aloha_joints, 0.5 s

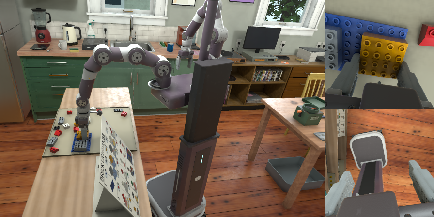R joints -4 -4 21 130 0 33 4, 303 -174 302, 0 0 -100, 0 -100 0, 94. L joints 73 64 14 84 0 18 -5, 182 594 31, 0 1 -100, 93 -37 0, 62. Torso joints 869. Base. Camera -953 863 866, 71 -50 -50, -54 -84 8
[1.280, 1.116, 0.249, 1.459, 0.006, 0.308, -0.091, 0.66, -0.066, -0.074, 0.360, 2.275, 0.001, 0.582, 0.065, 1.00, 0.869, 0.000, 0.000, 0.000]

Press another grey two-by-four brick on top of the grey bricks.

[1.279, 1.098, 0.257, 1.479, 0.006, 0.296, -0.090, 0.81, -0.064, -0.075, 0.359, 2.274, 0.001, 0.585, 0.063, 1.00, 0.869, 0.000, 0.000, 0.000]
